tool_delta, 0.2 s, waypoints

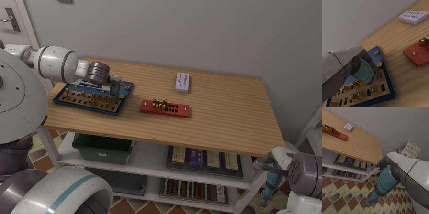R 355 594 328, 0 100 0, 43 0 90, 119, tips 21 -13 152, 30 130 154, 6 130 155. L -188 777 875, 1 100 0, -13 0 -99, 0, tips 21 -43 153, 24 -74 154, 9 -54 89. Base. Camera 831, 4 69 72, 100 -6 0

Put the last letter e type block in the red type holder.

R500500500t500500500 L505501464500500499499t502484495i503516494m500500495 B500500500
